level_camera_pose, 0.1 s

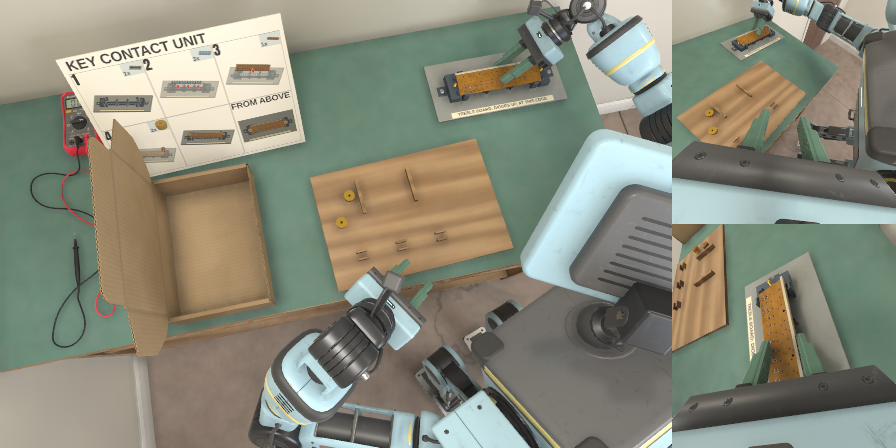R 403 1009 626, -65 69 -32, -19 26 95, 36. L 134 782 106, 57 61 55, 69 0 -72, 40. Base. Camera 1049, 1 97 24, 100 -1 0
R601752406435569468481526595036 L533695276557561555569500428040 B500500500

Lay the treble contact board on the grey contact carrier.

R601752406435569468481526595002
